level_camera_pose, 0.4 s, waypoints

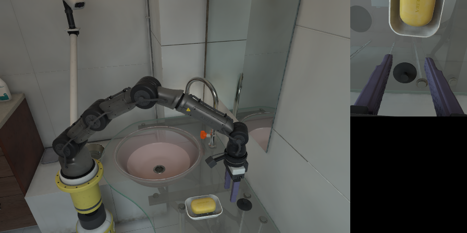R 174 633 571, -1 100 0, -16 0 99, 48. Camera 1516, -1 50 86, 100 2 0
R544658393499600500484500599048

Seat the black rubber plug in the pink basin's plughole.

R558660395500600500484500599048
